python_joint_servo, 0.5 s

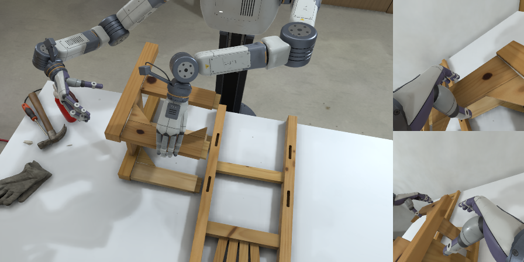R joints 28 46 8 74 105 -80 14, 580 -388 1101, -4 94 -35, 100 3 -1, 96, tips 15 -12 123, 21 105 124, 4 106 125, -13 107 121, -28 104 102. L joints 97 -2 -93 63 65 -71 72, 665 -123 1102, -1 -10 -99, -100 1 0, 85, tips 15 2 125, 21 -95 127, 4 -100 126, -13 -98 121, -28 -100 105. Torso joints 753. Base. Camera 1133 70 1887, -54 -12 -83, -22 98 0
right.servo_j([0.488, 0.806, 0.135, 1.286, 1.832, -1.390, 0.240])
right.gripper.move(0.096)
right.move_thumb(0.015, -0.012, 0.123)
right.move_index(0.021, 0.105, 0.124)
right.move_middle(0.004, 0.106, 0.125)
right.move_ring(-0.013, 0.107, 0.121)
right.move_little(-0.028, 0.104, 0.102)
left.servo_j([1.687, -0.037, -1.625, 1.095, 1.138, -1.233, 1.255])
left.gripper.move(0.085)
left.move_thumb(0.015, 0.002, 0.125)
left.move_index(0.021, -0.095, 0.127)
left.move_middle(0.004, -0.100, 0.126)
left.move_ring(-0.013, -0.098, 0.121)
left.move_little(-0.028, -0.100, 0.105)
torso.move(0.753)
base.move(0.000, 0.000, 0.000)

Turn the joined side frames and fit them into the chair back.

right.servo_j([0.487, 0.805, 0.136, 1.285, 1.832, -1.389, 0.237])
right.move_thumb(0.015, -0.013, 0.123)
right.move_index(0.021, 0.106, 0.125)
right.move_ring(-0.012, 0.106, 0.122)
right.move_little(-0.028, 0.104, 0.103)
left.servo_j([1.654, -0.040, -1.618, 1.093, 1.102, -1.228, 1.262])
left.gripper.move(0.076)
left.move_thumb(0.015, -0.007, 0.124)
left.move_index(0.021, -0.104, 0.125)
left.move_middle(0.004, -0.092, 0.125)
left.move_ring(-0.013, -0.087, 0.121)
left.move_little(-0.028, -0.092, 0.108)
torso.move(0.755)
